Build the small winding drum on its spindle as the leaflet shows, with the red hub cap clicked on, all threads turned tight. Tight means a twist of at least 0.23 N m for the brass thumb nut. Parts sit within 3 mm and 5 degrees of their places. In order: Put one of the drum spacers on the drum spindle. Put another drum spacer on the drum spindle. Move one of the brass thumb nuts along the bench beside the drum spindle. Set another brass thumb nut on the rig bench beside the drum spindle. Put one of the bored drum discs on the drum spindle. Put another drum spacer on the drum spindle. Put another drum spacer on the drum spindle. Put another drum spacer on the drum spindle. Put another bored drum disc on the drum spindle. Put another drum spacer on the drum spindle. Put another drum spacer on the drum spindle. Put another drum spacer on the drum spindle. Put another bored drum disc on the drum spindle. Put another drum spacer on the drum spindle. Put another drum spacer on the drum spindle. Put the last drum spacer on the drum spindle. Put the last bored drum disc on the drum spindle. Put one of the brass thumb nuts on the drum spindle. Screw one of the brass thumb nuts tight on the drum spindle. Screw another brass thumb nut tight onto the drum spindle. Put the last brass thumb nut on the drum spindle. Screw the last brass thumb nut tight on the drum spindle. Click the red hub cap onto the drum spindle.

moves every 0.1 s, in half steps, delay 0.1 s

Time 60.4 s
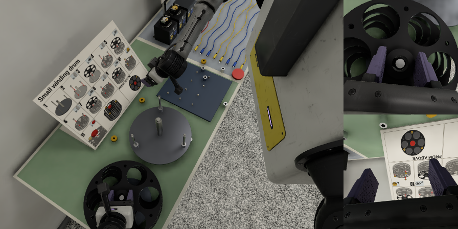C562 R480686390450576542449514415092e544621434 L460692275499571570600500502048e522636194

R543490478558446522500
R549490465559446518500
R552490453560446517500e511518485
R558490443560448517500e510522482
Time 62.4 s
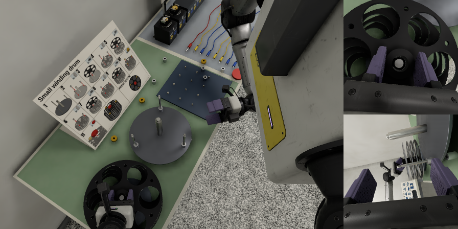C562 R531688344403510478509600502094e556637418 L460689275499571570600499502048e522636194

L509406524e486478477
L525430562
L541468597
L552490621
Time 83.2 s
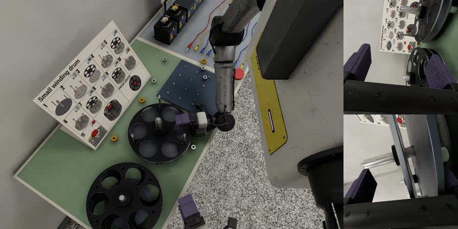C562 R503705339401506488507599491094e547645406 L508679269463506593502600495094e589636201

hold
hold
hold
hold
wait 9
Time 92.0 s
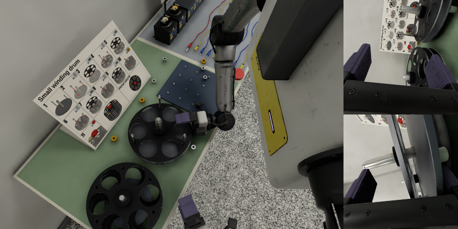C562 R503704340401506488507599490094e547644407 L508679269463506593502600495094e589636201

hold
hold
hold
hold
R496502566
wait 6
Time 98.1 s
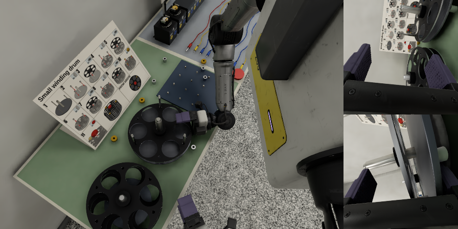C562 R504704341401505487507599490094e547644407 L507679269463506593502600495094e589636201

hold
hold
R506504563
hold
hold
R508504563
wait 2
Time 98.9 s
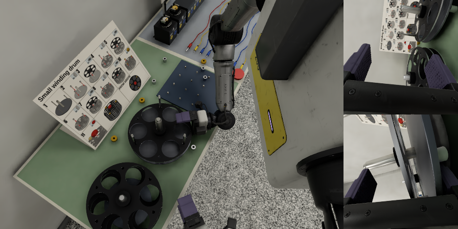C562 R504704341401505487506599490094e547644407 L507679269463506593502600495094e589636201

hold
hold
hold
hold
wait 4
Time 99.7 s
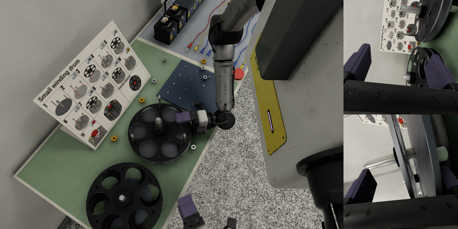C562 R504704341401505487506599490094e547644407 L507679269463506593502600495094e589636201

hold
hold
hold
hold
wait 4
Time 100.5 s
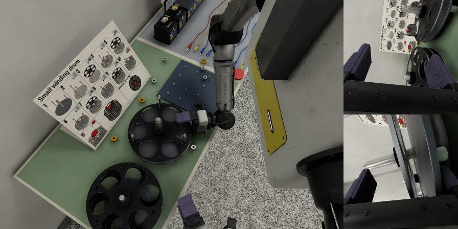C562 R504704341401505487506599490094e547644407 L507679269463506593502600495094e589636201

hold
hold
hold
hold
hold
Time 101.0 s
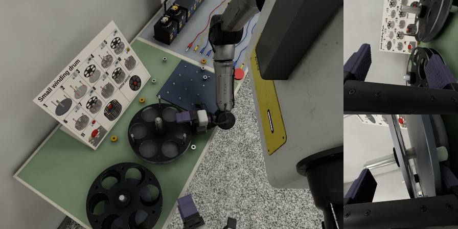C562 R504704341401505487506599490094e547644407 L507679269463506593502600495094e589636201

hold
hold
hold
hold
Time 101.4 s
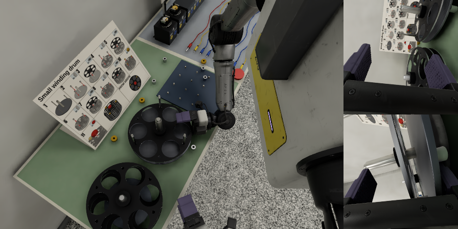C562 R504704341401505487506599490094e547644407 L507679269463506593502600495094e589636201

hold
R507502559
hold
hold
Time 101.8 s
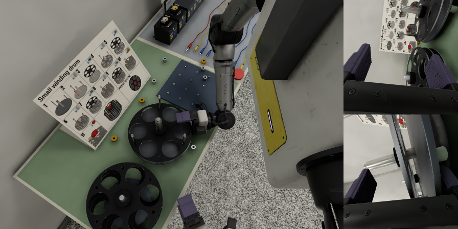C562 R504705341401505488506599490094e547644407 L507679269463506593502600495094e589636201

hold
hold
hold
hold
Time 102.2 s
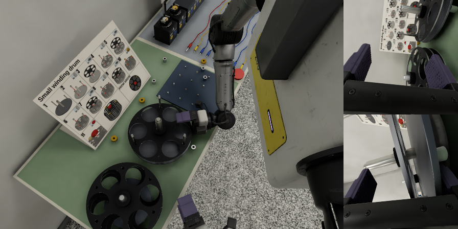C562 R504705341401505488506599490094e547644407 L507679269463506593502600495094e589636201

hold
hold
hold
hold
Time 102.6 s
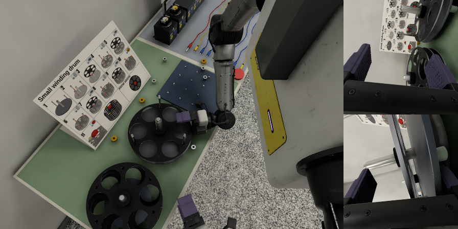C562 R504705341401505488506599490094e547644407 L507679269463506593502600495094e589636201

R507502557
hold
hold
hold
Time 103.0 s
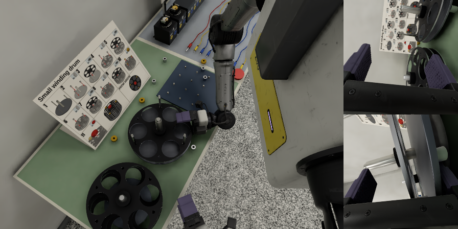C562 R504705341401505488506599491094e547644407 L507679269463506593502600495094e589636201

hold
hold
hold
hold
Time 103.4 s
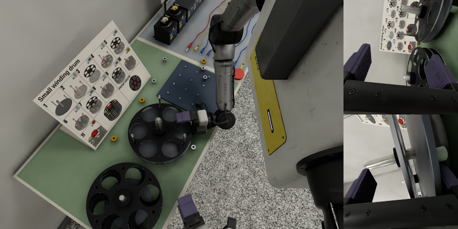C562 R504705341401505488506599491094e547644407 L507679270463506593502600495094e589636201

hold
hold
R508502555
hold
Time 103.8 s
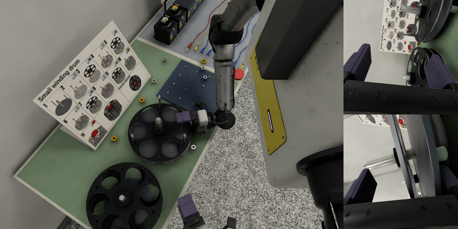C562 R504705341401505488506599491094e547644407 L507679270463506593502600495094e589636201

hold
hold
hold
R508502555
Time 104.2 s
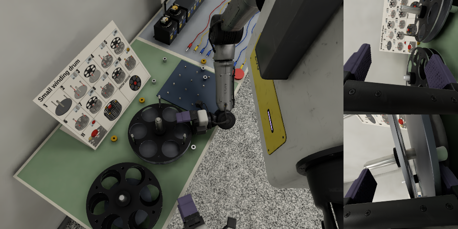C562 R504705341401505488506599491094e547644407 L507679270463506593502600495094e589636201

hold
hold
hold
hold
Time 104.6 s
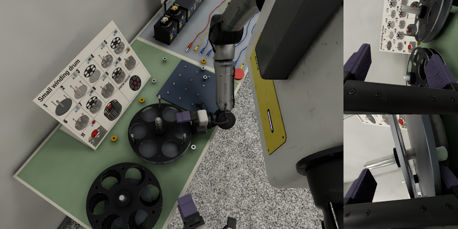C562 R504705341401505488506599491094e547644407 L507679270463506593502600495094e589636201

R508502555
hold
hold
hold
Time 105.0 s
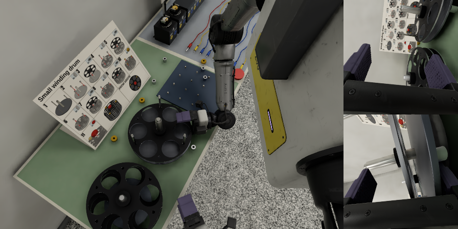C562 R504705341401505488506599491094e547644407 L507679270463506593502600495094e589636201

hold
hold
hold
hold
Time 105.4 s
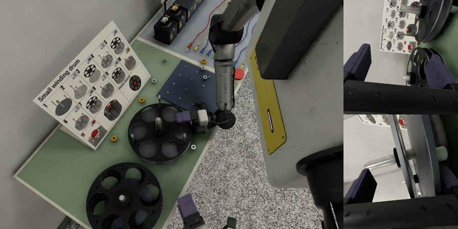C562 R504705342401505488506599491094e547644407 L507679270463506593502600495094e589636201

hold
R507502550
R506502548
R507502546
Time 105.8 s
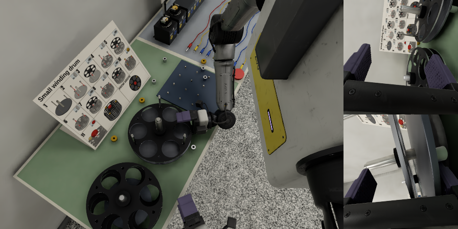C562 R504705342401505488506599491094e547644407 L507679270463506593502600495094e589636201

R505502544
R506504542
R505504539
R503504537
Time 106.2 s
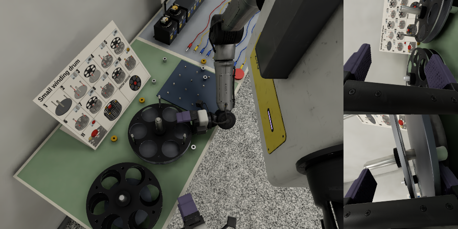C562 R504705342401505489506600493094e547644407 L507679270464505593502600495094e589636201

R504504535
R503504532
R503504530
hold
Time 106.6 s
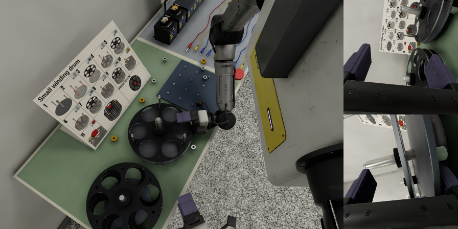C562 R504705342401506489506600494094e547645406 L507679271464505593502600495094e589636201

hold
hold
hold
hold
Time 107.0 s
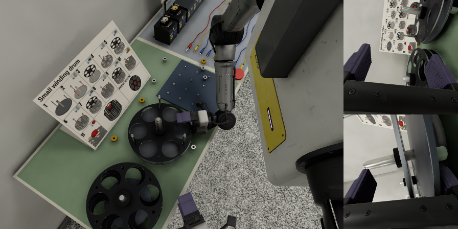C562 R504705342401506490506600495094e547645406 L507679271463505593502600495094e589636201

hold
hold
hold
hold
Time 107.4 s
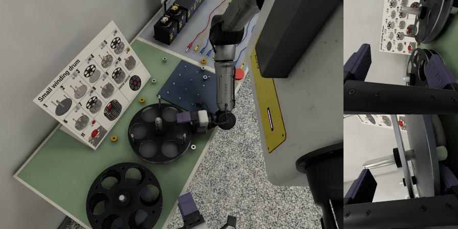C562 R504705342401506490506600495094e547645406 L507679271463505593502600495094e589636201

hold
R502502528
hold
hold
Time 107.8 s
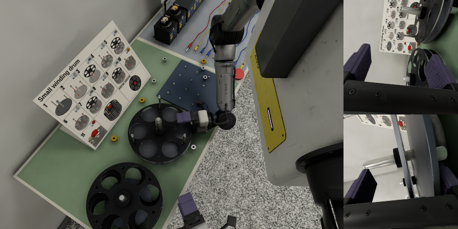C562 R504705342401506490506600495094e547645406 L507679271463505593502600495094e589636201

R502502528
hold
hold
hold
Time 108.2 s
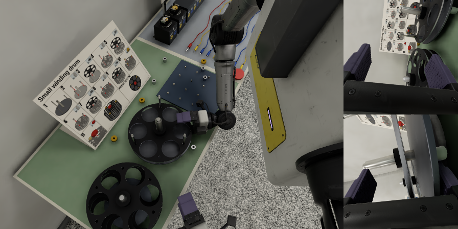C562 R504705342401506490507600496094e547645406 L507679271463505593502600495094e589636201

hold
hold
hold
hold
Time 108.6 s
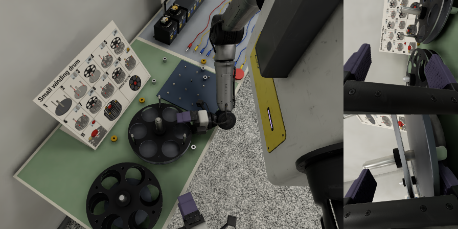C562 R504705342401506490507600496094e547645406 L507679271463505593502600495094e589636201

hold
hold
hold
hold
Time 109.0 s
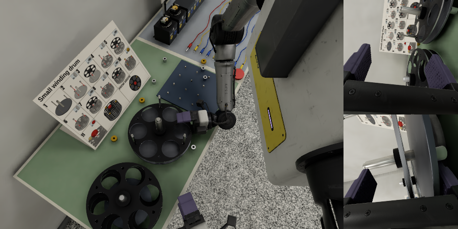C562 R505705342401506490507600496094e547645406 L507679271463505593502600495094e589636201

hold
hold
hold
hold
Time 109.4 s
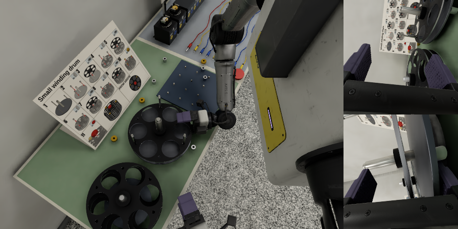C562 R505705342401506490507600496094e547645406 L507679271463505593502600495094e589636201

hold
hold
hold
hold
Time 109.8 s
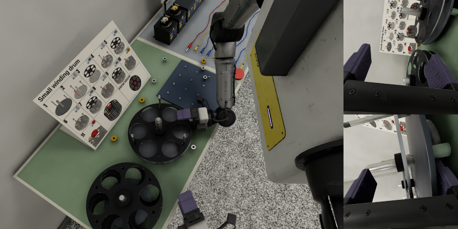C562 R505705346401507491507600499094e548644407 L508680273464505593502600496094e589636201

hold
hold
hold
hold
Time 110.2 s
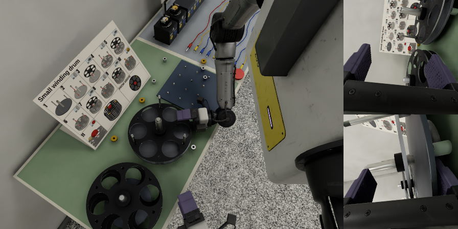C562 R505705345401507492507600500094e548644407 L507680272464505593502600496094e589636201

hold
hold
hold
R496500499500492500500
R494500498500486500500
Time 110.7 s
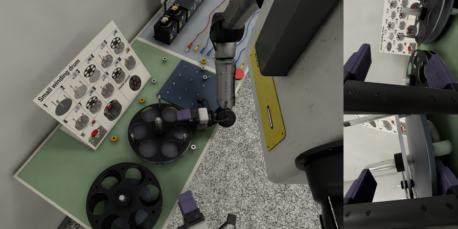C562 R505705345401507492507600500094e548644407 L508680272463505593502600496094e589636201

R491498501500482500500
R494498500500482500500
R494500505500486500500
R493500508500494500500
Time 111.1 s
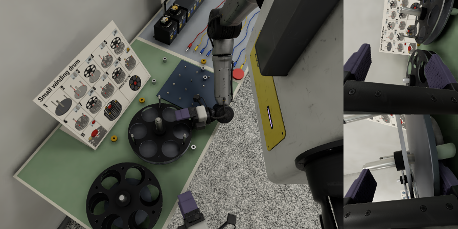C562 R503705345402507481507600501094e545642410 L508680272463505593502600496094e589636201

R495500511
R496500511
R496500511500504500500
R496500513500506500500
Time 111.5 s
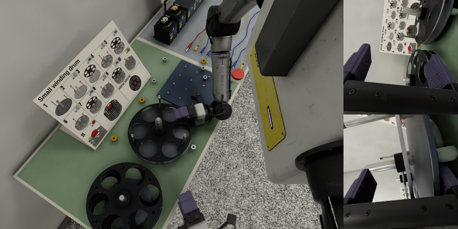C562 R502705347403507478507600501094e544641412 L508680272463505593502600496094e589636201

R496500511500506500500
R498500514500504500500
R498500514500504500500
R498500514500506500500
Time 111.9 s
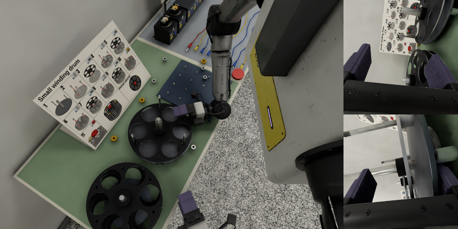C562 R501705350402507482507600501094e545641412 L508680272463505593502600495094e589636201

R496500511500506500500
R496500511500506500500
R496500513
R496500513500504500500
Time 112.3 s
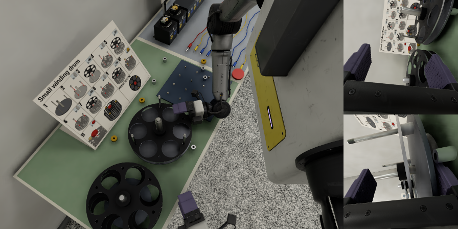C562 R501705352401507485507600501094e545640413 L508680272463505593502600495094e589636201

R496500513500506500500
R498500512500506500500
R498500512500506500500
R498500514
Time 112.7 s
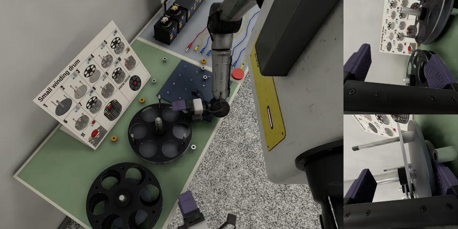C562 R500705355401507489507600500094e546640414 L508680272464505593502600495094e589636201

R498498514500504500500
R498500514500506500500
R498500512500506500500
R498500512500504500500e495498503
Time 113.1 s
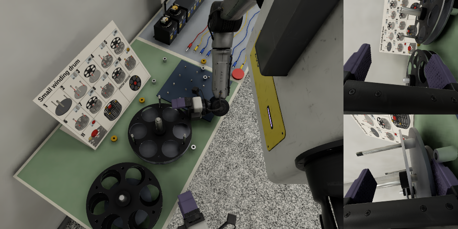C562 R500705358401507492507600500094e546639414 L508680272464505593502600496094e589636201

R498500514500504500500
R498500514
R500500513
R501500511
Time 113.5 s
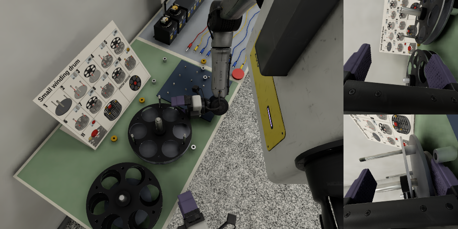C562 R499705360400507495507600500094e546639415 L507680272463505593502600496094e589636201

R500500508
hold
hold
R518498497
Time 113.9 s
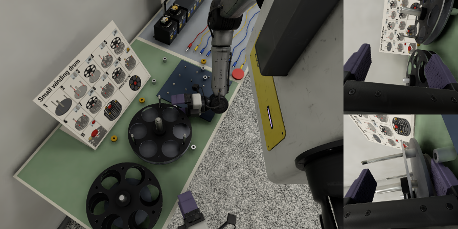C562 R499705362400507495507600500094e546638416 L508680272463505593502600496094e589636201

R539496497
R559492498
R565484499501498498460
R555454492506496494460
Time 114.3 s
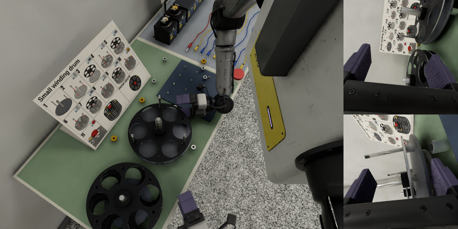C562 R504704362400507495507600500094e549638416 L507680272464505593502600496094e589636201

R543428482514492488460e509464547
R507500504500500500510
hold
R506490506
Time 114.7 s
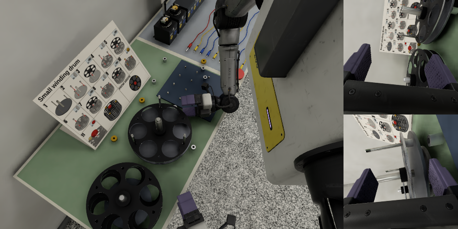C562 R509704361401510495510599504083e551638417 L507679271464505593502600495094e589636201

hold
hold
R520494504 L501502498
R539484510
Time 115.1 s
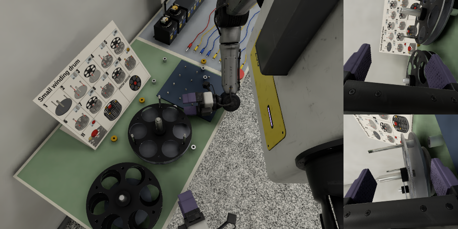C562 R511703362401510495509599503094e552637418 L508680272464505593502600496094e589636201

R550462515
R545444510503498497460
R538440485515490486460
R535452456530480472460
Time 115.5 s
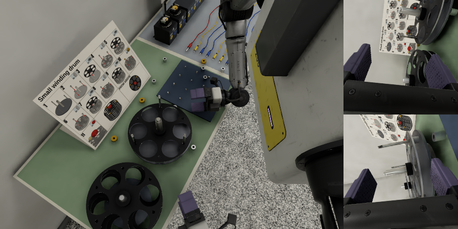C562 R519696364401511494510599504094e555633423 L508680272464505593502600496094e589636201

R530478436544472461500e492484519
R525504426547468456460e485500502
R522518423550468455460e483514488
R524520424550468455465e484522476
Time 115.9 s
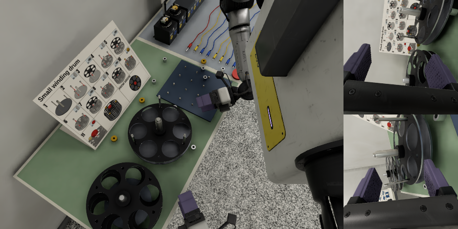C562 R525691353409538485531589533069e555629428 L508680272463505593502600496094e589636201

R525522426550466455500e479532466
R520522429552466455500e473540454
R511528432554468456500e464550434
R498534432557470459500
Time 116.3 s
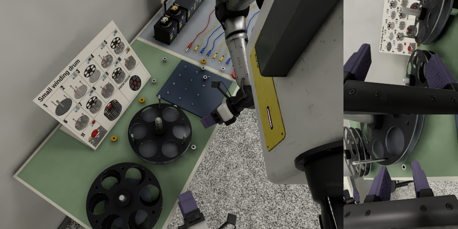C562 R530695338430570486544558569034e551635421 L508680272463505593502600496094e589636201

R479546439559472466500
R464552447556476474500
R459546464545482483500
R467534479530488491500
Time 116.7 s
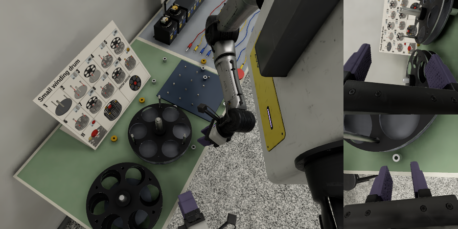C562 R527704326450586506537515592034e542646402 L508680272463505593502600495094e589636201

R481518494516494497500
hold
hold
hold
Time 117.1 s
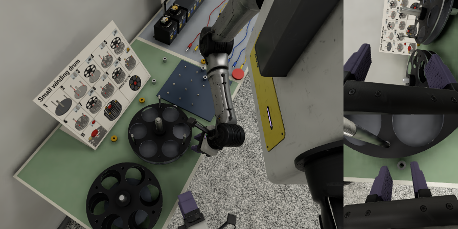C562 R522709323453587516532500595034e538649395 L508680272463505593502600496094e589636201

R500520500
R501538498499502502500
R501548498
R500546500
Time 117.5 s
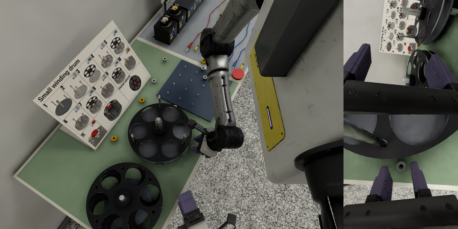C562 R522714323453587516533501594034e538649394 L508680272463505593502600496094e589636201

R492534504
R488516505
R489504503
hold
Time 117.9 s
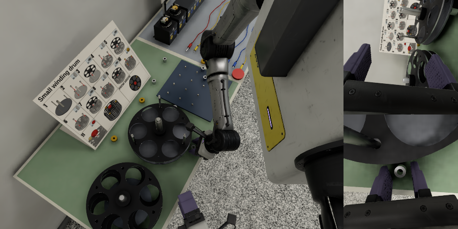C562 R521719323452586516533501594034e538650392 L508680272463505593502600495094e589636201

hold
R502500501500500500466
hold
hold
hold
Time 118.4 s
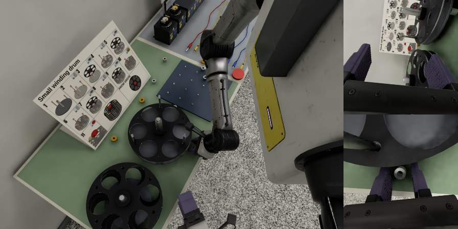C562 R520720323452586516533501594034e538650392 L508680272463505593502600496094e589636201

hold
hold
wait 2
R507490498
R511474493
